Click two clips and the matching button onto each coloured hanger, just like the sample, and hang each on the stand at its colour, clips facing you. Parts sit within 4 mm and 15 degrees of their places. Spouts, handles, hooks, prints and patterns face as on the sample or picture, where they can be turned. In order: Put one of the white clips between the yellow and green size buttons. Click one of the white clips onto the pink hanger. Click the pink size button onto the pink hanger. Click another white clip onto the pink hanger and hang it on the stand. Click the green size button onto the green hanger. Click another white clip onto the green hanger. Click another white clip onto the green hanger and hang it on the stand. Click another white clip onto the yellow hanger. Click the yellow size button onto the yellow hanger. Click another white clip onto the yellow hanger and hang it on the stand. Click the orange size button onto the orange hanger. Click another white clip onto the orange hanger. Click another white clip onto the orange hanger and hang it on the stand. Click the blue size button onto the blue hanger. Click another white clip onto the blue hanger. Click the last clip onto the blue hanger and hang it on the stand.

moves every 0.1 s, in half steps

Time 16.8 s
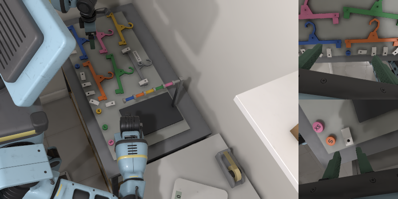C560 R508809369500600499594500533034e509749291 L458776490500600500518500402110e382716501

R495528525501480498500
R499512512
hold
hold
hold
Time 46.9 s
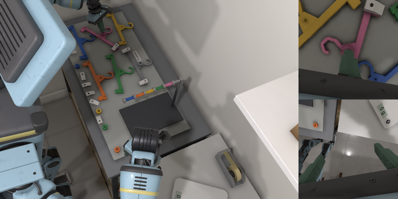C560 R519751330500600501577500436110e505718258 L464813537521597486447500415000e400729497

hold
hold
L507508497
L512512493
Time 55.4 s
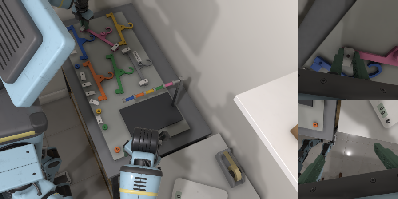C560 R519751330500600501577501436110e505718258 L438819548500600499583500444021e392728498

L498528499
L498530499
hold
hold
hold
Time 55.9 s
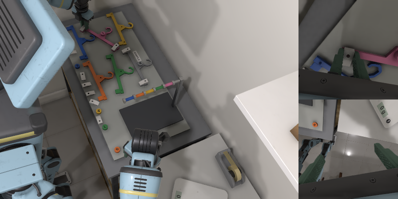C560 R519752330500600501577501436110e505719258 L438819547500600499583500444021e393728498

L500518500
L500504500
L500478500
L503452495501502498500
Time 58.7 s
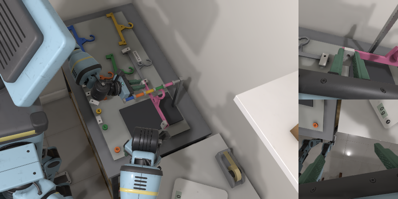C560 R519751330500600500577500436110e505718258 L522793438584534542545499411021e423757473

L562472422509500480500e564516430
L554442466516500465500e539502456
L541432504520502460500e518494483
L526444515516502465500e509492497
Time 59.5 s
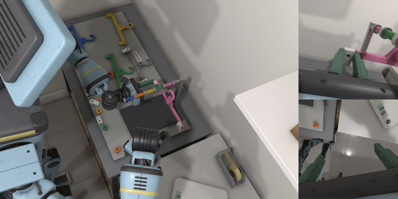C560 R519751330500600501577501436110e505719258 L534778433590500545545499410021e434758462

hold
hold
L505500511499500497500
L509498523
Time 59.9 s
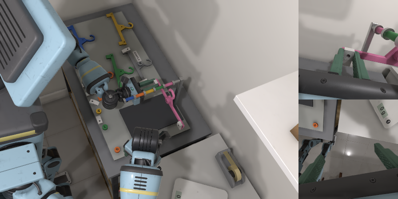C560 R519751330500600501577501436110e505718258 L535779434590500545545499410021e433758463

L504494534
L496492538
L489496538
L485500536
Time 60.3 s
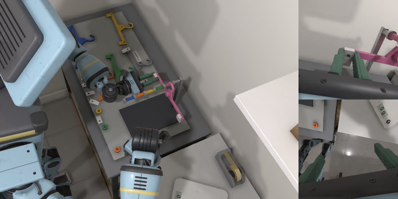C560 R519751330500600501577501436110e505718258 L534778442590500545545499410021e430756467

L487508527e484494520
L489518519
L494524513
L496524507
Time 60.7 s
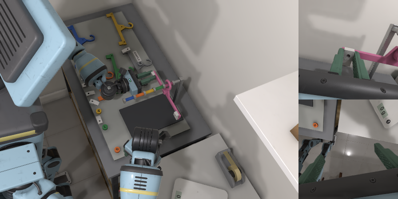C560 R519751330500600500577501436110e505719258 L532781446590500545545499410021e427757470

L499518502
L500514500
hold
L500504500500500500500
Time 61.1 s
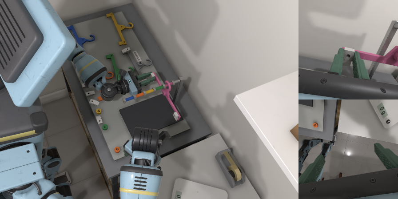C560 R519751330500600501577501436110e505718258 L532783446590499545544498410021e427758469

hold
hold
L499504502502500501522
hold
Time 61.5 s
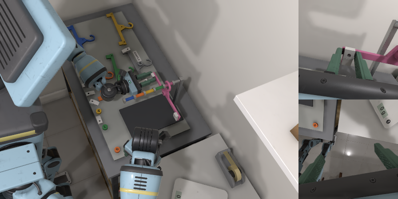C560 R519751330500600500577501436110e505719258 L532784446590499544544498410036e427758469

hold
hold
hold
hold
L487498494
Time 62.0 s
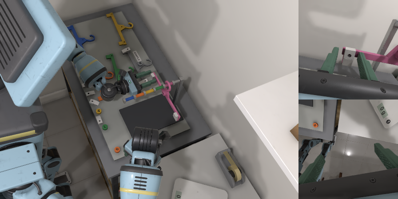C560 R519751330500600501577501436110e505719258 L532784446590499544544499410043e427758469

L471500485499500502500
L445508470489502505500e477506513
L428514456474502509500e468510515
L428528446449498519500e467518509
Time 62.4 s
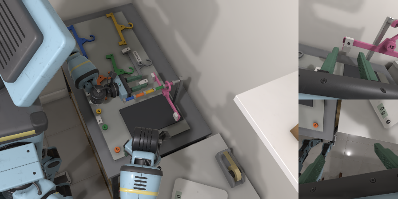C560 R519751330500600501577501436110e505718258 L521785440590507543544492410043e422760472

L438542441425496529500e473522501
L446546437416490532500e480524494
L446544437416484535500e485526487
L444544436417478538500e487528479
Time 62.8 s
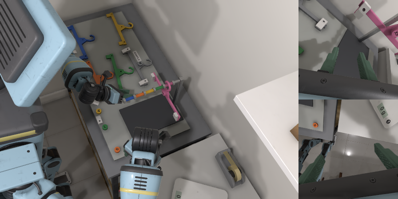C560 R519751330500600501577501436110e505719258 L508794427580550533556456430043e417765470

L443542435419474542500e491530474
L441542434424468545500e493532467
L438542434429464549500e495536461
L438538434432460551500e496536456
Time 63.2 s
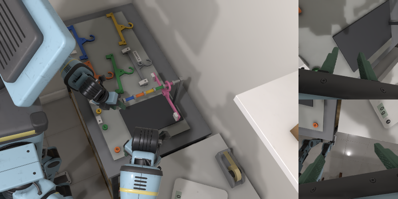C560 R519751330500600501577501436110e505718258 L494804411548588505587454482043e415772464

L437538433437458554500e495538451
L440532435447458554500e497534447
L446526444457462550500
L462518460469472539500
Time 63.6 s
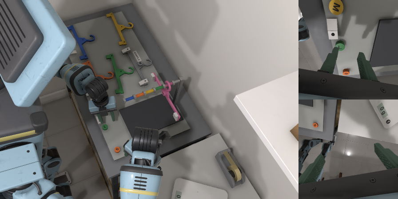C560 R519751330500600501577501436110e505718258 L481810399514597480597490522043e414779453

L478512475483484525500
L491506489492494512500
L497502498498498503500
hold
hold
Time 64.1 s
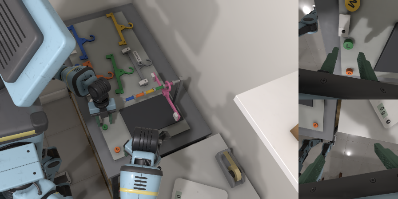C560 R519751330500600501577501436110e505719258 L479811396507597475596500527043e414781450

L499518497
L499536494
L498542496
L498536499
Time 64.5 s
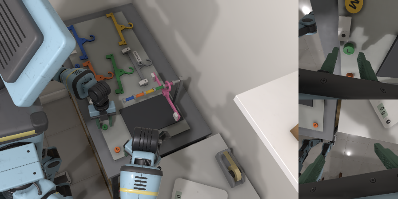C560 R519751330500600500577501436110e505719258 L479817396507597475596500527043e412783449

L500522500
hold
hold
L500500500502500501460
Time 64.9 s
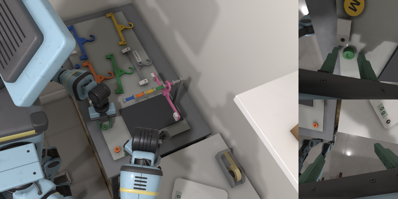C560 R519751330500600501577501436110e505719258 L479820396507597475596500527043e411783449

L500500500502500501460
L500500500500500500461
hold
hold
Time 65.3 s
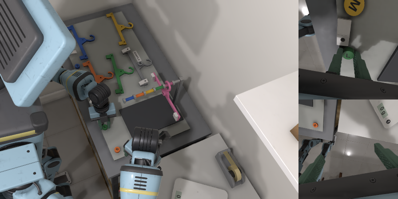C560 R519751330500600501577501436110e505719258 L479820396507597475596500527025e411783448

hold
L500484500
L502466504500502500500
L505444525503516499500e524476528
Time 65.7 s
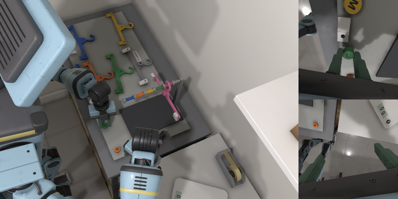C560 R519751330500600501577501436110e505719258 L479815396507597475597500525024e412782449

L509436554506534499500
L515456592508556498500
L521486620510572499500
L523500631509578501500
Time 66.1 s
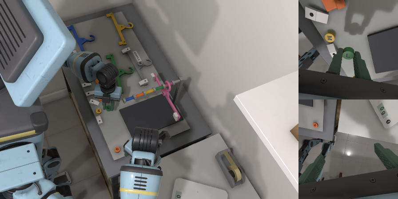C560 R519751330500600501577501436110e505719258 L483808418498598480598498481024e417772462

L523502631509580501500
L522502633506582502500
L520502632502584504500e519438544
L521500630501584506500e528420545
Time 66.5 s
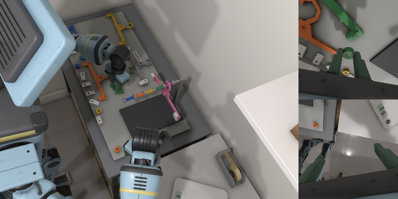C560 R519751330500600501577501436110e505719258 L487808443487598487575501433024e421760473

L524500629498582506500e535408541
L522500625497576508500e537420525
L518500613496568507500e537448503
L513500581496550507500e527472492
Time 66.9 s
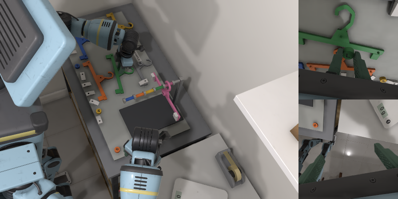C560 R519751330500600500577500436110e505719258 L492808472476597494524500403024e428744478

L508500549498532503500
L503502521501516503500
hold
L501500498500502500500
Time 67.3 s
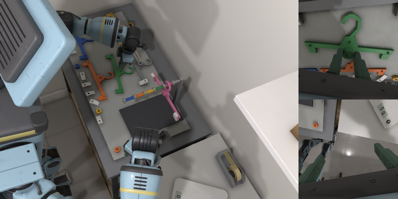C560 R519751330500600501577501436110e505719258 L493808476474597497513500401024e431741477

hold
hold
L498510499
L498522499
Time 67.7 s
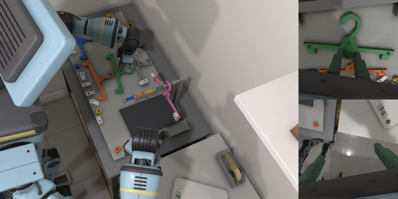C560 R519751330500600501577501436110e505719258 L492810476474597497513500401024e431742477

L498532499
L498532499
L497526501
L502518501
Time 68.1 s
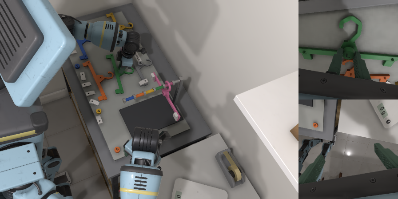C560 R519751330500600500577501436110e505719258 L492816476474597496513500401024e431745475

L502516501
L500520500
L500520500
L498522499
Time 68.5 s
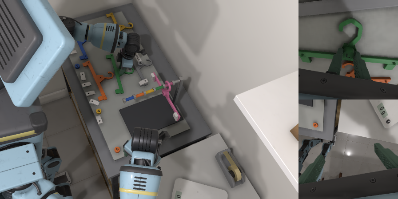C560 R519751330500600501577500436110e505718258 L492818476474597497513500401024e432746473

L498526499
L498528499499500502500
hold
hold
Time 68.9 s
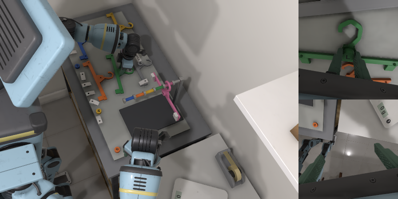C560 R519751330500600501577501436110e505719258 L492819476474596496513500401024e433746472

L497516501
L497510501
L498504499
L498500499500500500510
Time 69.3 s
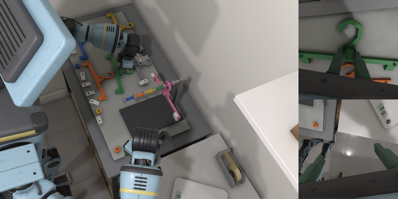C560 R519751330500600500577501436110e505719258 L492819476474596496513500401024e433746473

L498498499500500500507
hold
hold
hold
hold
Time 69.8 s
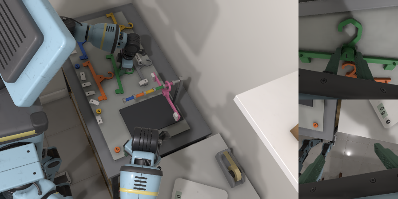C560 R519751330500600501577501436110e505719258 L492818475474596496513500401031e432746473

L496492499
L493482500
L492478502
L493482500
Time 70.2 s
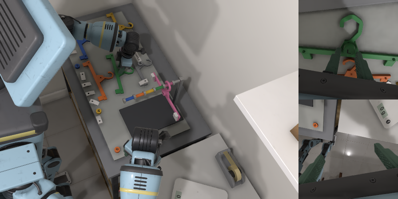C560 R519751330500600501577501436110e505718258 L491815476474596496513500401031e430745475

L496490499
L498496499
hold
L500500500500500500469
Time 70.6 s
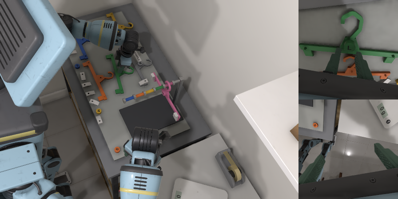C560 R519751330500600501577501436110e505719258 L490814475474596496513500401031e429745476

hold
hold
hold
L500502500
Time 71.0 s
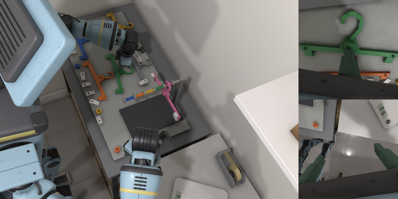C560 R519751330500600501577501436110e505719258 L491814475474596496513500401000e429745476

L500508500
L500514500
L500516500
L500518500
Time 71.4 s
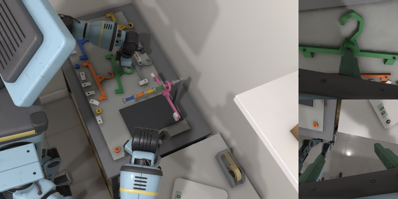C560 R519751330500600501577501436110e505718258 L491815476474596496513500401000e430745476

L498526499
L498532499
L498538499
L498542499
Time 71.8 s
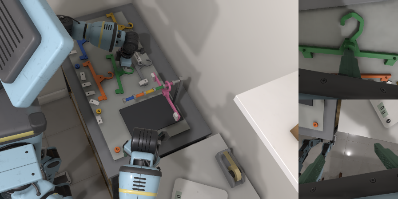C560 R519751330500600501577501436110e505718258 L491816476474596497513500401000e430745475

L498544499
hold
hold
hold
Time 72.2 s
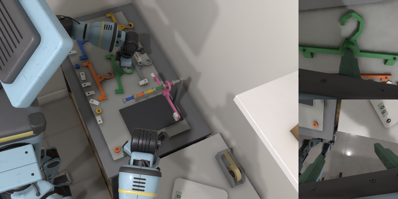C560 R519752330500600501577501436110e505719258 L491816476474596497513500401000e431745475

L498528499
L500512500
L500496500
L501482498e496486509
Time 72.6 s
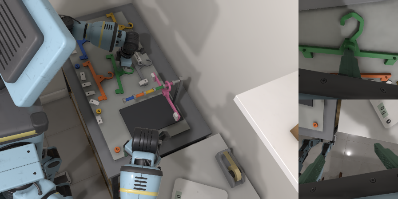C560 R519752330499600500577501436110e505719258 L491816476473596496513500401000e430746476

L501480498
hold
hold
hold
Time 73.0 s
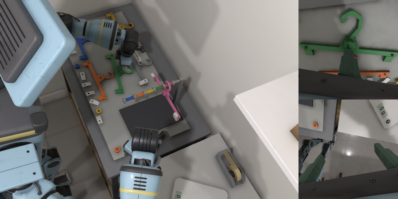C560 R519751330500600501577500436110e505718258 L491813475474596497513500401000e430744477

hold
hold
hold
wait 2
L487502498498510499537
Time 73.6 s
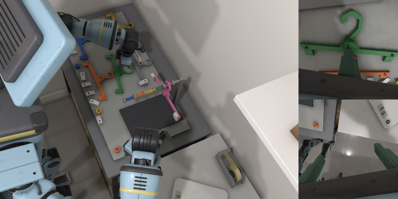C560 R519751330500600501577500436110e505718258 L491813475474596496513500401000e430744477

L472502495495522497500
L448502491490544491500
L427500487487564487500
L410498487487576484500
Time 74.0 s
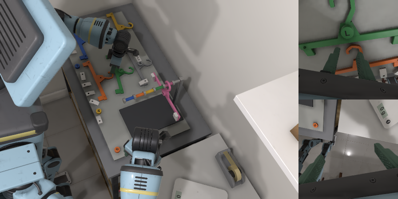C560 R519751330500600501577501436110e505718258 L480813474479598498482494402037e416745485

L402498485488584482500
L400498483490588483500e388474545
L401498482492588483500
L407498484496582485500
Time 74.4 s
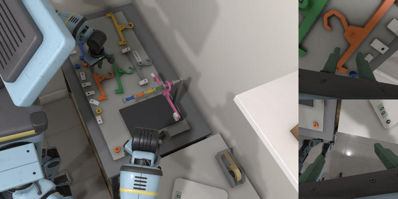C560 R519751330500600501577501436110e505718258 L459812470492600499426494433037e392740495

L416500485498574489500
L440498489498554492500
L463498494499534494500
L483500496499516497500
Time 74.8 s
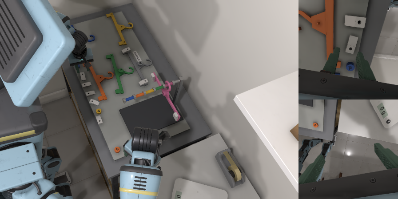C560 R519751330500600501577501436110e505718258 L445811468500600500405500470037e378735497

L494502498
hold
hold
L500510500
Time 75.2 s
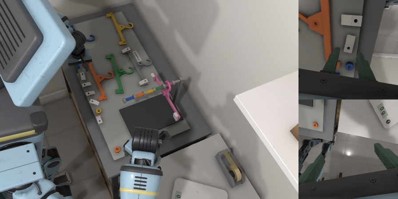C560 R519751330500600501577501436110e505718258 L445811468500600500404500471037e377734497

L500520500
L498532499502498501500
L500538500
L500534500
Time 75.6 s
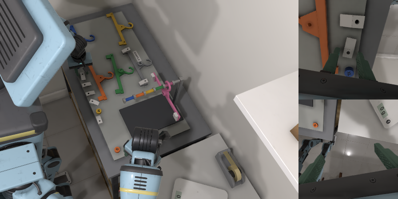C560 R519751330500600501577501436110e505718258 L445818468499600501404500470037e378737497

L500524500
L500512500
hold
hold
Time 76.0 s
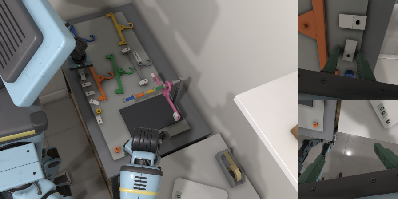C560 R519751330500600501577501436110e505718258 L445821468500600501404500470037e378739496

L498500499500500500463
hold
L500500500
hold
hold
